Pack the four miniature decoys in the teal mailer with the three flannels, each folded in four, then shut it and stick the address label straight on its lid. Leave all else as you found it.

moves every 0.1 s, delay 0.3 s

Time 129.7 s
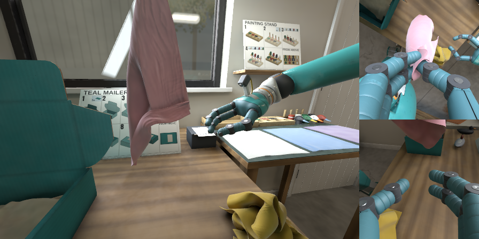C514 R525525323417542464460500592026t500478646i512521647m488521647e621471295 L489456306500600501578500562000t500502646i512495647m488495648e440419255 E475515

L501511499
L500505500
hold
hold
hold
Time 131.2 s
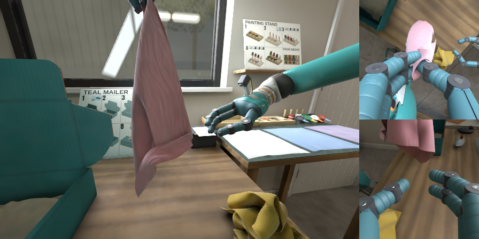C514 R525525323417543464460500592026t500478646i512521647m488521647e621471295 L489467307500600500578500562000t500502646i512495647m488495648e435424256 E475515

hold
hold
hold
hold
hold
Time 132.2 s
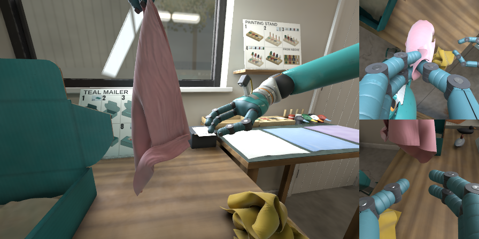C514 R525525323417543464460500592026t500478646i512521647m488521647e621471295 L489467307500600500578500562000t500502646i512495647m488495648e435423256 E475515

hold
hold
hold
hold
hold
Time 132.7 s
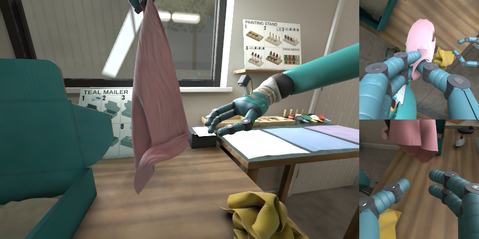C514 R525525323417543464460500592026t500478646i512521647m488521647e621471295 L489467307500600500578500562000t500502646i512495647m488495648e435423256 E475515

hold
R498497497500500501500t500506500i500495500m500495500
R495493493499500501500
R493488488499499501500i500495500m500495500
R491486486499499502500t500503499i500498499m500497499
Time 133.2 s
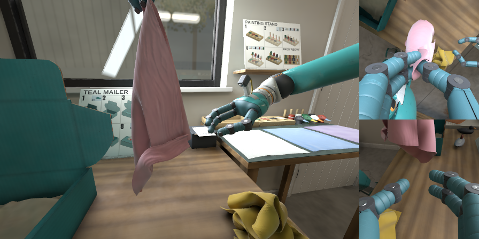C514 R525525323417542464460500592026t500478646i512521647m488521647e621471295 L489467307500600500578500562000t500502646i512495647m488495648e435423256 E475515

R490485485499499502500t500507497i500494498m500494498
R490485484499498502500t500501500i500499500m500499500
R490485485t500499501
R490485485499499502500m500502501
R490485485499499502500
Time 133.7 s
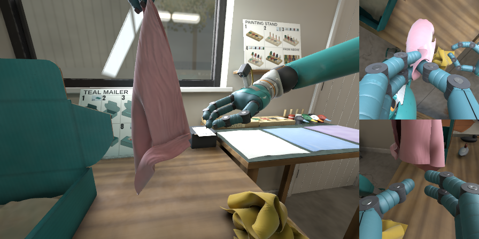C514 R520518316416539462459500591011t500486644i512514646m488513646e622469293 L489467307500600500578500562000t500502646i512495647m488495648e435424257 E475515

R490486485499499502500t500499500
R491486486499499502500
R492487488499498502500
R494491491
R496494494
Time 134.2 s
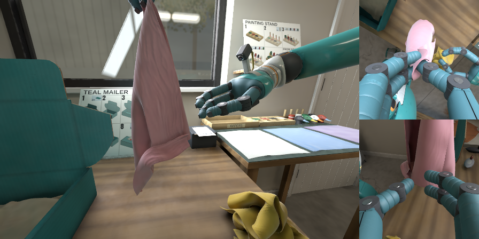C514 R515510308416536460457500590014t500484646i512515646m488515646e623467292 L489467307500600500578500562000t500502646i512495647m488495648e435424256 E475515

R498497497
R500499499
hold
hold
hold
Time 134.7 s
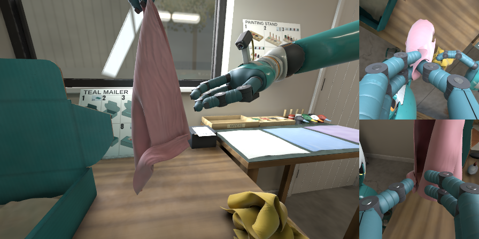C514 R512506305416535458456500590014t500484646i512515646m488515646e623467292 L489467307500600500578500562000t500502646i512495647m488495648e435424256 E475515

R497498498e502506499
R494495497e500508501
R492492495e499508502 Le500497498
R490491494e499508502
R488492492e498511503
R487496492e496513505
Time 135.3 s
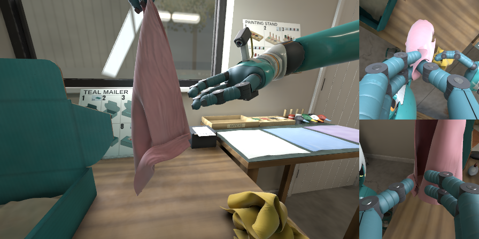C514 R511505304416535458456500590014t500484646i512515646m488515646e623469292 L489467307500600500578500562000t500502646i512495647m488495648e435423257 E475515

R486498492e495514506
R486499493e494516506
R487499492e493515506
R488500493e493511506
R491501495
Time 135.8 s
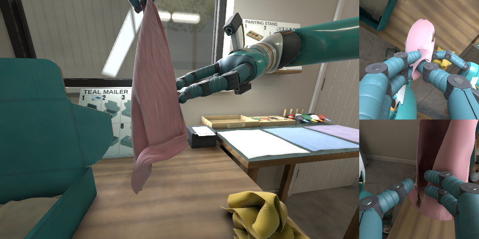C514 R504502300416535458456500590014t500484646i512515646m488515646e622474294 L489467307500600500578500562000t500502646i512495647m488495648e436423256 E475515

R494500497
hold
hold
R500500500
hold
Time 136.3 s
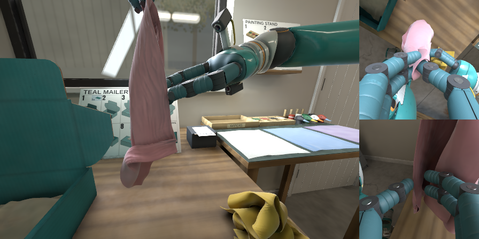C515 R499502297416534458456500590014t500484646i512515646m488515646e619480297 L489467307500600500578500562000t500502646i512495647m488495648e436423256 E475515

hold
Rt500505500i500495500m500495500
hold
Rt500502500i500498500m500499500
Rt500506498i500496499m500496499
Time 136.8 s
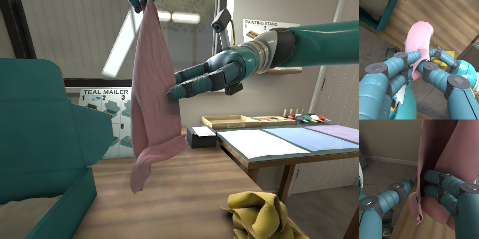C514 R499502297416534459456500590014t500484646i512515646m488515646e619480297 L489467307500600500578500562000t500502646i512495647m488495648e436423256 E475515

Rt500501500i500499500m500499500
Rt500506498i500496499m500495499
Rt500506497i500495498m500495498
Rt500506498
Rt500502499i500498499m500498499
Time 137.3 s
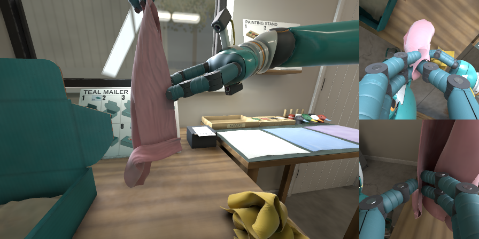C514 R499502297416534459456500590003t500490645i512510646m488510646e619480297 L489467307500600500578500562000t500502646i512495647m488495648e436423256 E475515

Rt500499501i500500501m500500501
R500502500m500501501
R500505500t500498501i500501501
R501509500
R501513500
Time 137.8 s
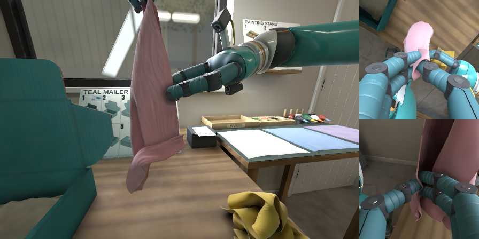C514 R499502297416534459456500590000t500493644i512508646m488507646e619480297 L489467307500600500578500562000t500502646i512495647m488495648e436423256 E475515

R501515500
R501515500
R501515501
R501516500m500501500
R501515500
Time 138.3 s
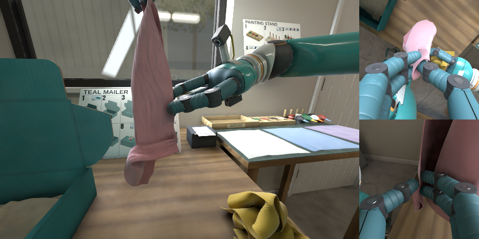C514 R499508297416534458456500590000t500491645i512509646m488508646e619483296 L489467307500600500578500562000t500502646i512495647m488495648e436423256 E475515

R501515500
R501515500
R501515500t500499501
R501515501
R501515500
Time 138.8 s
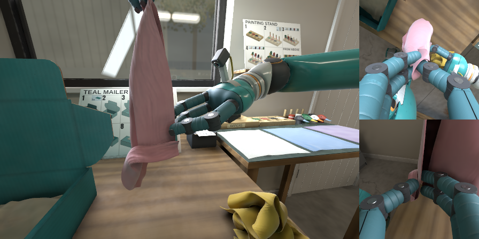C514 R500516297416534458456500590001t500491645i512509646m488509646e619487295 L489467307500600500578500562000t500502646i512495647m488495648e436423256 E475515

R501514500
R501513500
R501511500e498504500
R500508500e499502500
R500504501e499501500
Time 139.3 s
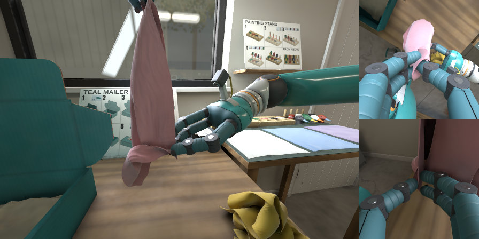C514 R501524297416534458456500590002t500490646i512509646m488509646e618492294 L489467307500600500578500562000t500502646i512495647m488495648e436423256 E475515

Re500501500
hold
hold
R500499500
hold
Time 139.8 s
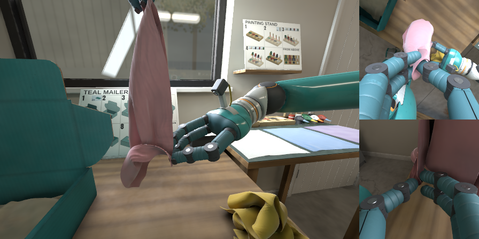C514 R501527297416535458456500590002t500490646i512509646m488509646e618494294 L489468307500600500578500562000t500502646i512495647m488495648e436423256 E475515

hold
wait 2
R500497500
R500494500i500501500m500501500
R500490500t500497500i500503500m500503500
R499487500t500495500i500505500m500505500
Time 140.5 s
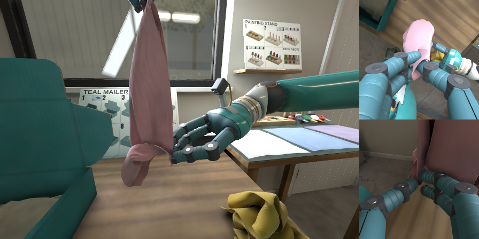C514 R501527297416535458456500590002t500490646i512509646m488509646e618494294 L489467307500600500578500562000t500502646i512495647m488495648e436423256 E475515

R499486501
R500487501
R500487500
R499487500
R498487500
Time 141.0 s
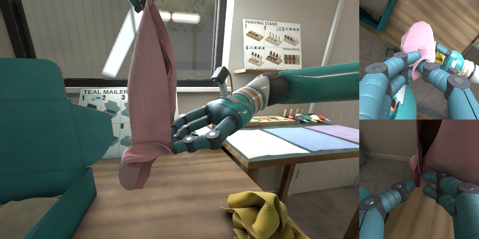C514 R501522298416535459456500590010t500486646i512513646m488513646e618491295 L489467307500600500578500562000t500502646i512495647m488495648e435423256 E475515

R498487499
R497488499e499492503
R495491498e497494504
R495494498e497497503
R497496498e498499502
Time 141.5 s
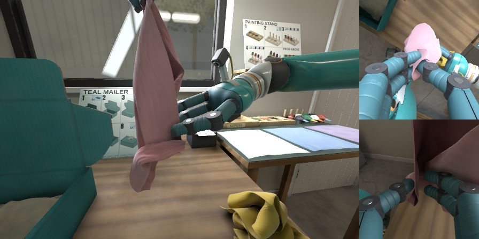C514 R500515297416535458456500590012t500485646i512514647m488514646e619487295 L489467307500600500578500562000t500502646i512495647m488495648e436423256 E475515

R499498499e499500501
hold
hold
R500500500
hold
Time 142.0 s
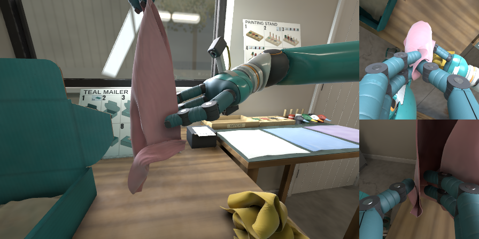C514 R498512297416535458456500590012t500485646i512514647m488514646e618485297 L489468307500600500578500562000t500502646i512495647m488495648e435423256 E475515

hold
hold
hold
hold
hold
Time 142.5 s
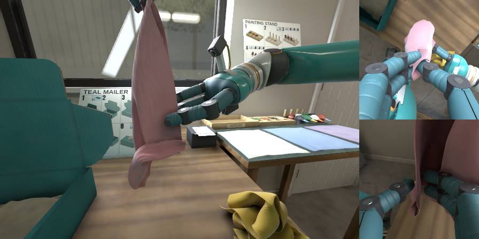C514 R498511297416534459456500590012t500485646i512514647m488514646e618485297 L489467307500600500578500562000t500502646i512495647m488495648e436423256 E475515

hold
hold
hold
hold
hold
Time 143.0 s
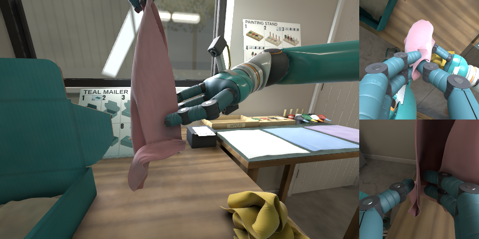C514 R498511297416534459456500590012t500485646i512514647m488514646e618485297 L489467307500600500578500562000t500502646i512495647m488495648e436423256 E475515

hold
hold
hold
Rt500505500i500495500m500496500
hold
Rt500505500i500495500
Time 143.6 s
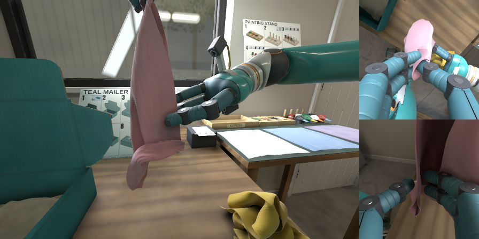C514 R498511297416534459456500590012t500485646i512514647m488514646e618485297 L489467307500600500578500562000t500502646i512495647m488495648e436423256 E475515

Rt500506500i500495500m500496500
Rt500505500i500495500m500496500
Rt500505500i500495500m500496500
Rt500506499i500494499m500495500
Rt500507499i500493499m500494500
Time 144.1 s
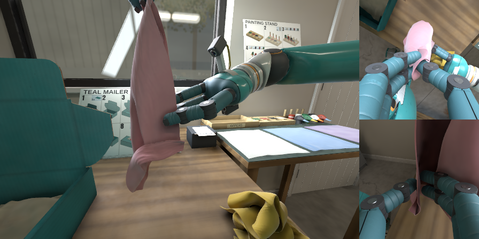C514 R498511297416534459456500590002t500491646i512509647m488510646e618485297 L489467307500600500578500562000t500502646i512495647m488495648e436423256 E475515

Rt500502499i500493499m500493499
Ri500497499m500492499
Rt500507497i500495498m500495498
hold
hold
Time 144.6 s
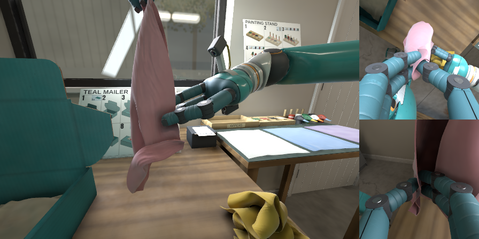C514 R498511297416534459456500590000t500492648i512507648m488508648e618485297 L489467307500600500578500562000t500502646i512495647m488495648e436423256 E475515

hold
R500503499
R501506498
R502510497
R502513497
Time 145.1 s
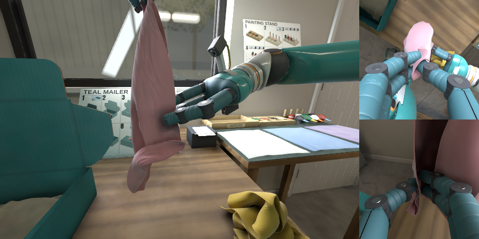C514 R498511297416534459456500590000t500492647i512506648m488508648e618485297 L489467307500600500578500562000t500502646i512495647m488495648e436423256 E475515

R502514497
R502514497500500500500
R503516497
R503515497
R503515496
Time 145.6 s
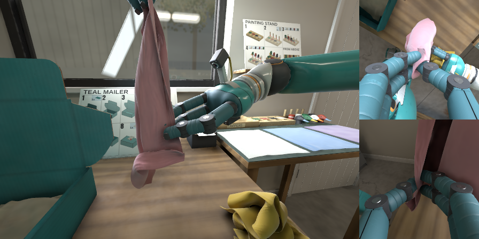C514 R499517295416534458456500590000t500493647i512507648m488507648e618488296 L489468307500600500578500562000t500502646i512495647m488495648e435423256 E475515

R502514496
R502513497
R502508498
R502507498
R501505498
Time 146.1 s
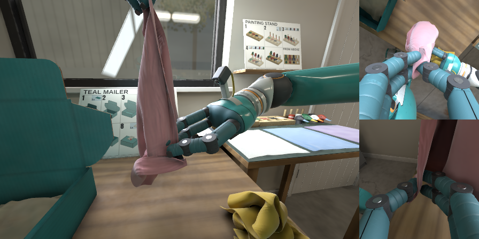C514 R500523294415534459456500590000t500494647i512508649m488508648e619491294 L489468307499600500578500562000t500502646i512495647m488494648e435423256 E475515

hold
hold
hold
hold
R501499500t500507497i500492496m500493497
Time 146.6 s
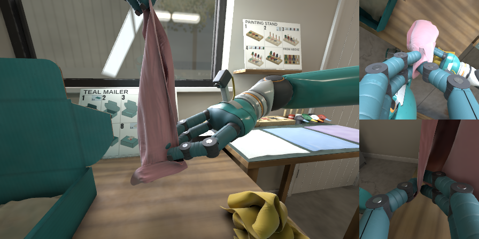C514 R500524294415534459456500590000t500494647i512508649m488508648e619492294 L489468306499600500578500562000t500502646i512495647m488494648e435423256 E475515

R501493501t500513494i500487494m500488495e499491503
R500487503t500521489i500481491m500483492
R500482504t500525485i500477488m500479489
R499481505i500478489
R499482505t500523486
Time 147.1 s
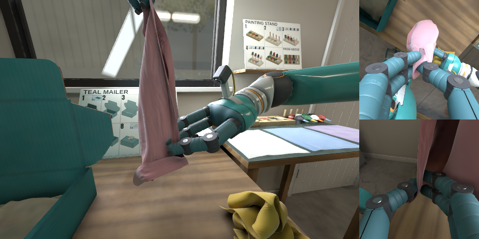C514 R500521294416534459456500590000t500494646i512508648m488508648e619491294 L489467307499600501578500562000t500502646i512495647m488494648e435423256 E475515

R499486504m500480490
R500490502
R500495501
hold
hold
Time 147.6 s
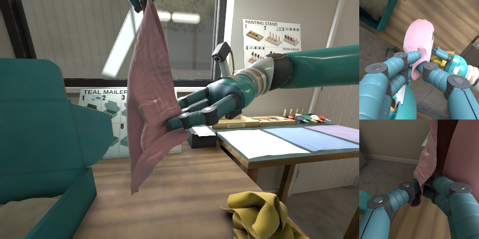C514 R500513297416534458456500590000t500496646i512504647m488507647e619486295 L489467307500600500578500562000t500502646i512495647m488495648e436423256 E475515

hold
hold
hold
hold
hold
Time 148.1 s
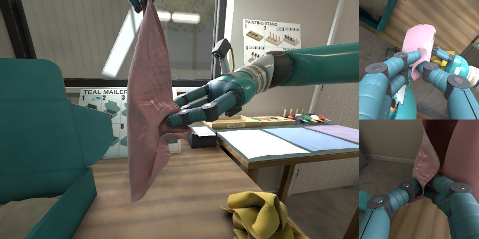C514 R500512297416534458456500590000t500496646i512504647m488507647e619485296 L489467307500600500578500562000t500502646i512495647m488495648e436423256 E475515

R501499503501499499500 L499501499500497500500
R502498506503497499500 L499502498500492500500
R503497509505496498500 L498502497500488500500
R503497511505495497500 L497503496500486500500
R503497512505494497500 L497503496500485500500
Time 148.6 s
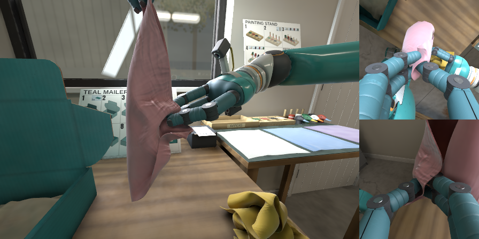C514 R500512298416535458455500589000t500496646i512504647m488507647e619485296 L489468306500600500576500565000t500502646i512495647m488495648e435423256 E475515

R503497512506494497500 L498504496500484500500
R504497512506495497500 L498504496500483500500
R504497511506495497500 L498504496500484500500
R504497511506495497500 L498503496500484500500
R503497512506494497500 L497503496500484500500
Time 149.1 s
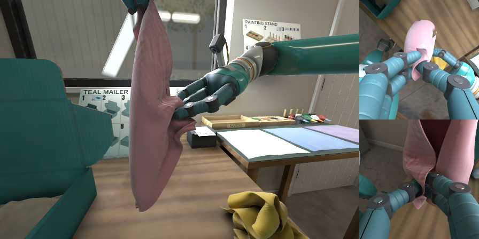C514 R502510303423544454446493584000t500496645i512504647m488507647e616484299 L488469304500600500556500583000t500502646i512494647m488495648e433421254 E475515

R503497512506494497500 L497504496500484500500
R502497512506494497500 L497504496500484500500
R502497512506494496500 L498504496500484500500
R501497511506494496500 L498504496500484500500
R500497511507494497500 L498505495500484500500
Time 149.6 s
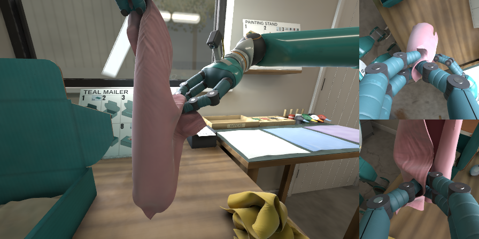C514 R504509310430553452437488577000t500497645i512504647m488507647e611482303 L486471302500600500529500596000t500502645i512494647m488496647e431420253 E475515

R498497511507494497500 L498506495500484500500
R498497511507494496500 L498506495500484500500e499493494
R497497511508493496500 L498506495500484500500e499493494
R496496511508493496500 L498506494500484500500
R495497511508493496500 L498507494500484500500
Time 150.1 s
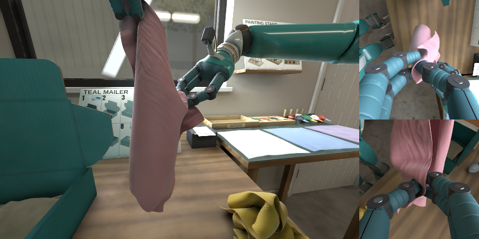C514 R504508316439563451428484568000t500497645i512504647m488507647e605481308 L485474300500600500499500600000t500502645i512494647m488497647e429418251 E475515

R493498511508493496500 L498508494500484500500
R492497511508493496500 L498508494500484500500
R492497511508492496500 L499509494500484500500
R491496510508492496500 L499509494500484500500
R490497510509492495500 L498509494500484500500
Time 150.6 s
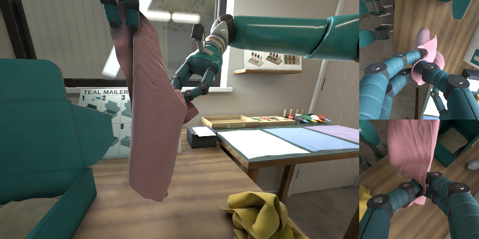C514 R502507322451574454419480555000t500497645i512504647m488507647e596479313 L484478297500600500470500595000t500501645i512493647m488497647e428416248 E475515

R489497510509492495500e478489508 L498509493500484500500
R489497509509492496500 L499510493500484500500
R489497509509492496500 L499510494500484500500
R489497509509492496500 L499510494500484500500
R488497508509492495500 L499510494500484500500
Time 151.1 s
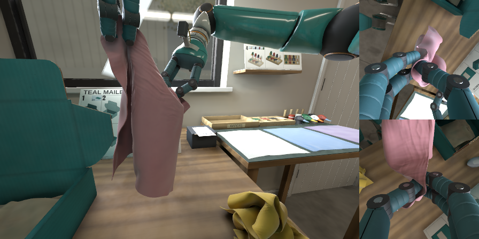C514 R497505327464584459410480539000t500497645i512504647m488507647e584475318 L483483293500600500443500582000t500501645i512493647m488497647e426414246 E475515

R488497507509492495500 L499510494500484500500
R487497506510491495500 L499511494500484500500
R487497505510491495500 L499511494500484500500
R486497504510491495500 L500511495500484500500
R485497502510491495500 L500512496501483500500
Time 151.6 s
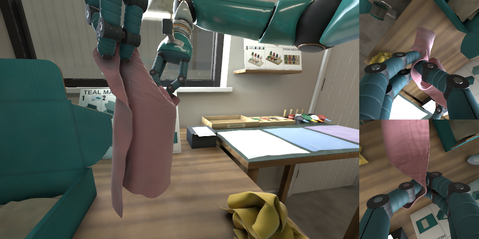C514 R491504332477592469404483522000t500497645i512503647m488507647e572471321 L483489290500600500422500562000t500501645i512493647m488497647e426413244 E475515

R484497501511490495500 L500513496500483500500
R483497500511490495500 L501512495500484500500
R484498500510490495500 L501513496500485500500
R485498499510491495500 L501512497500486500500e508495499
R486498499509492495500e482486497 L500511497500487500500e508496499
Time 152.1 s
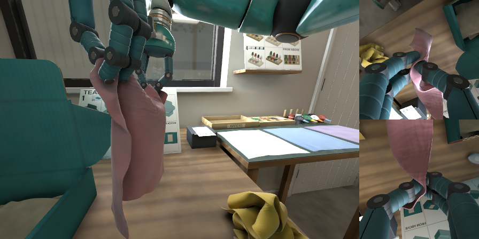C514 R483502334490598485400490502000t500497645i512503647m488507647e559466322 L483495287500600500407500535000t500501645i512493647m488497647e427412244 E475515

R489498499507494497500e487484497 L500507497500490500500e505497499
R493499500504496498500e493489498 L500506498500493500500e502500500
Re496493499
hold
R500499500501500500500
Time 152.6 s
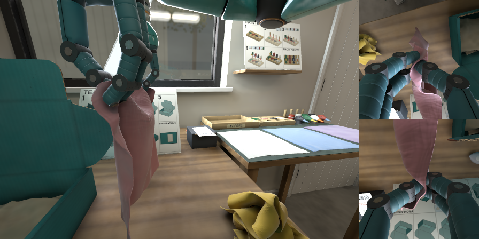C514 R477501334499600499401499487000t500497645i512503647m488507647e549460321 L483501286500600500401500513000t500501645i512493647m488497647e430410243 E475515

hold
hold
hold
hold
hold
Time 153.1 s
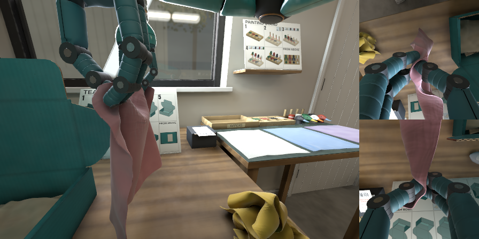C514 R476501334500600500401500486000t500497645i512503647m488507647e548458320 L483501286500600500401500512000t500501645i512493647m488497647e431410243 E475515

hold
hold
hold
hold
hold
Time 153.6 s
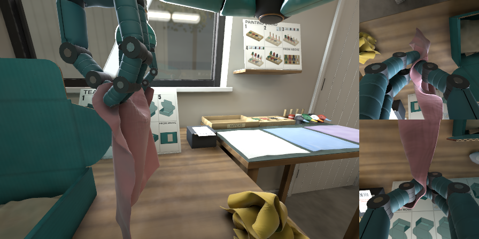C514 R476501334500600500401500486000t500497645i512503647m488507647e548458320 L483501286500600500401500512000t500501645i512493647m488497647e431410243 E475515

hold
hold
hold
hold
hold
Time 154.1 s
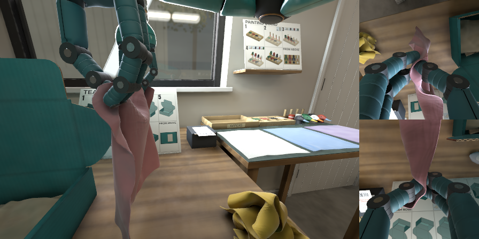C514 R476501334500600500401500486000t500497645i512503647m488507647e548458320 L483501286500600500401500512000t500501645i512493647m488497647e431410243 E475515

hold
hold
hold
hold
hold
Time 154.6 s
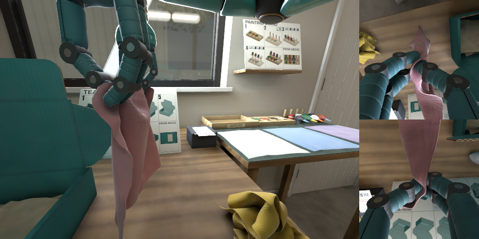C514 R476501334500600500401500486000t500497645i512503647m488507647e548458320 L483501286500600500401500512000t500501645i512493647m488497647e431410243 E475515

hold
hold
hold
hold
hold
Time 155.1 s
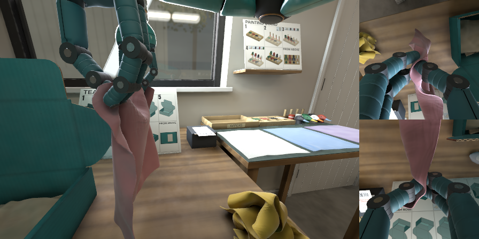C514 R476501334500600500401500486000t500497645i512503647m488507647e548458320 L483501286500600500401500512000t500501645i512493647m488497647e431410243 E475515

hold
hold
hold
hold
hold
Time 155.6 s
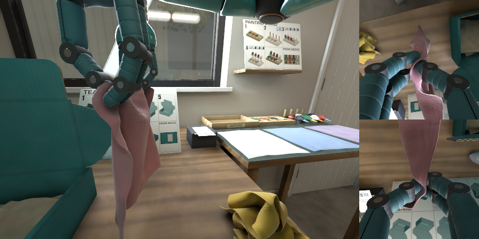C514 R476501334500600500401500486000t500497645i512503647m488507647e548458320 L483501286500600500401500512000t500501645i512493647m488497647e431410243 E475515

hold
hold
hold
R500500502 L500500499500499500500
R499500505 L500500498
R499500507 L500500497500498500500
